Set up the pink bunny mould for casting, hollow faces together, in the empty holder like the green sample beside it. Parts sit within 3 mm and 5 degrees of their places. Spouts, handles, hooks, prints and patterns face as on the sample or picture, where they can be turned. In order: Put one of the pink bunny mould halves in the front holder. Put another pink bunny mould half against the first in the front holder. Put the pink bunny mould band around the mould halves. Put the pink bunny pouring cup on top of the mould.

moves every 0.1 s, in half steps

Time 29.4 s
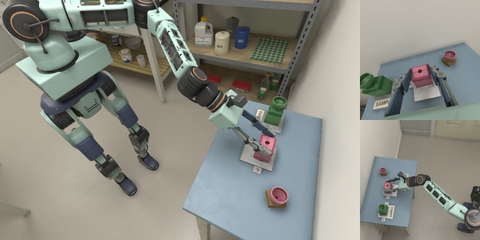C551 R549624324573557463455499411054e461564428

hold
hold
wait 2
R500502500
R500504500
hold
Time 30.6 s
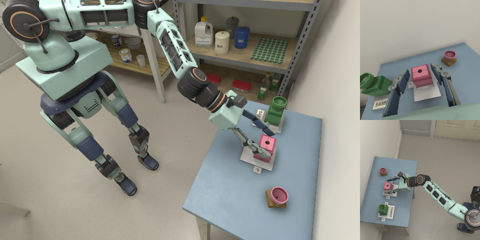C551 R549624324573557463455499411069e461564428

hold
hold
R500488500
R500472500
R498446494500502500500e504466505
R496434482500506500500e506458500
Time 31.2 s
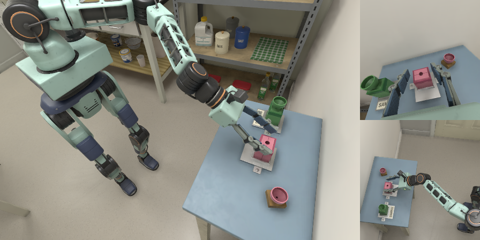C551 R549618324573557462454499411069e462560429

R490456450499512498500e510472481
R484490421499520496500e512500464
R480528411499522496500e511524455
R480546416497522497500e509536454
R483548430497518497500
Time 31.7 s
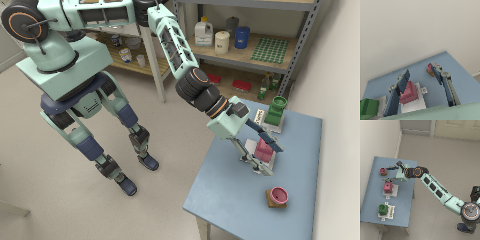C551 R545617305567555450440500420069e465560419

R488540443497516497500
R490528461499512498500
R494518479499506498500
R497508491
hold
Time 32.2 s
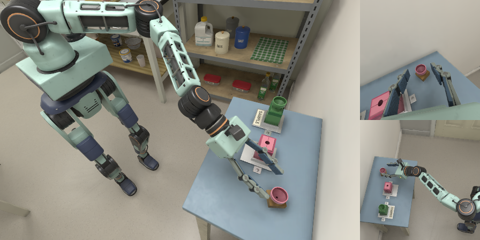C551 R543624295563553443433500425069e465565413

R500500500
R500500500
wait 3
R505506496500500500490
R512514491
R518526485501500502500
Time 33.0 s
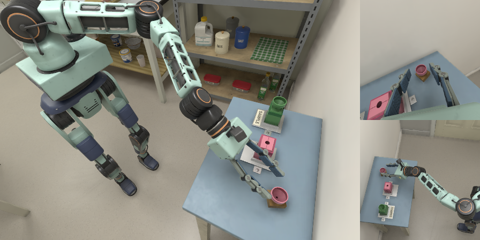C551 R544625294563553444434500425059e466565412

R521530482e501518468
R521530482
R517526483
R513520489
R508512493
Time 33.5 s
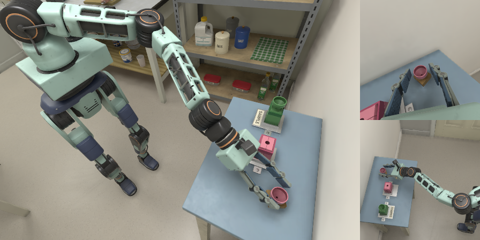C551 R549633290563553444434499425059e466569404

R505506496
hold
hold
hold
R500498500500500500475
hold
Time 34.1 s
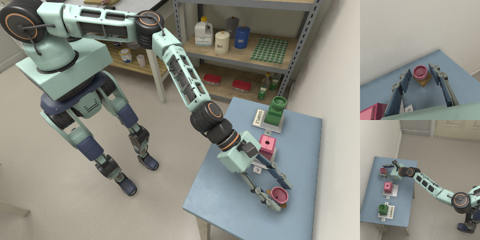C551 R550633289563553444434499425058e466569403

hold
hold
hold
hold
R500500500500500500493
R500500500500500500504
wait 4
R500490500
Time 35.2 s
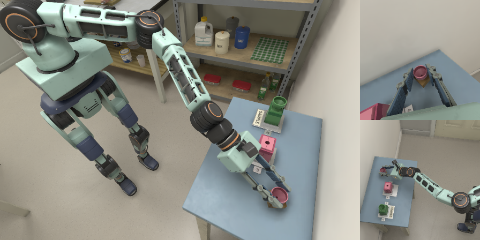C551 R550633289563553444434499425040e466569403

R500476500
R501454504
R500440513e506462521
R500438536e501460544
R501442561e497456563
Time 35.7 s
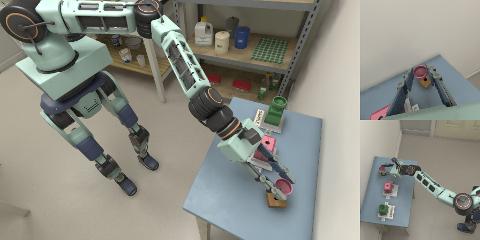C551 R550621293563553444434500425040e467561408

R500450577e492452573
R500452583
R499458585
R501468585
R500484577
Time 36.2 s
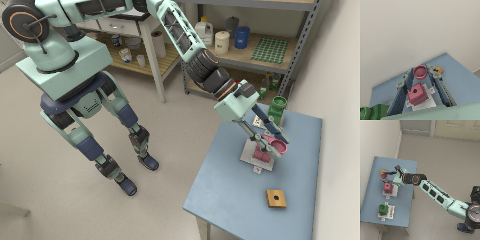C551 R550609315563553444434500425040e463548428

R500502559
R501514538e488510530
R501516519e495514515
R500510506e498508505
hold
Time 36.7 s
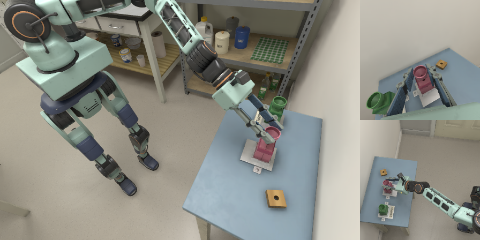C551 R550611324563553443433500425040e460548435

hold
hold
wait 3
R500508500
R500516500
R499520498
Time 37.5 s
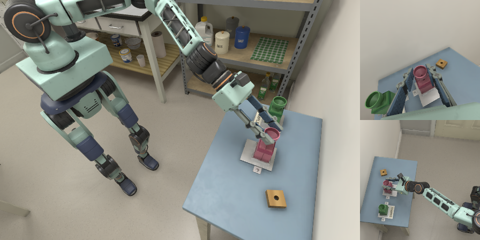C551 R550612324563553444434500425040e460549435

R499520498
R500520500
R500518500
R500512500
hold
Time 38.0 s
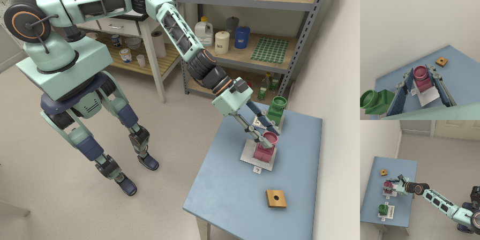C551 R549617324563553444434500425040e460553435

hold
R500502500500500500516
hold
hold
hold
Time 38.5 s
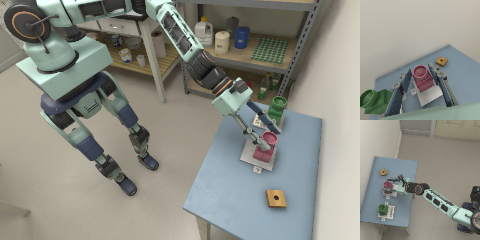C551 R549617324563553443434500425056e460553435

hold
hold
hold
R496490506
R489478510
R478458521
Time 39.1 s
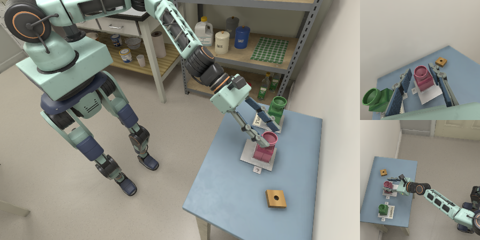C551 R548614326563553443434500425056e459551436

R468442529
R464428535e472444546
R463424533e471442543
R468434529
R472446523
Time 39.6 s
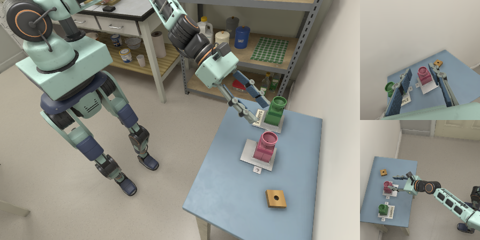C551 R538595334563553444434500425056e452537447

R480462516
R489476510
hold
R500498500
hold
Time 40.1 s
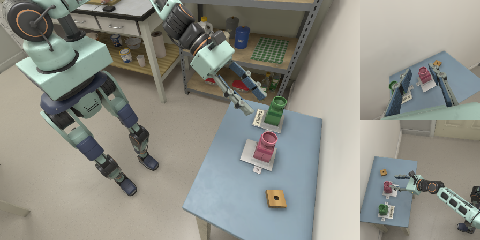C551 R536591336563553443433500425056e449531450

hold
hold
hold
hold
hold
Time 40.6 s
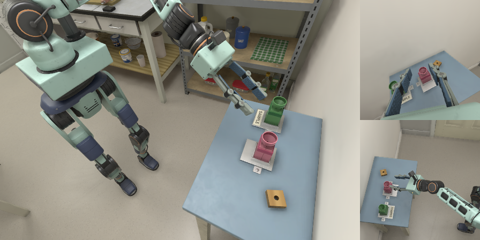C551 R536591336563553443433500425056e449531450

done
